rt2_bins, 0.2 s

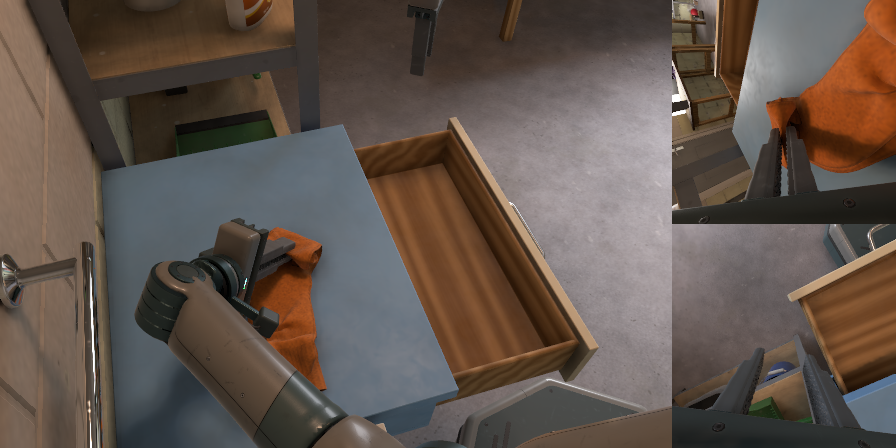R 555 -441 951, 0 0 -100, -1 100 0, 50. L 645 8 899, -12 -78 -61, 9 60 -79, 7. Base. Camera 405 458 1604, 20 -58 -79, -94 -33 0

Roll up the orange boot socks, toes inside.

0 128 128 128 128 128 128 155 128 129 128 121 129 129 229 128 128 128
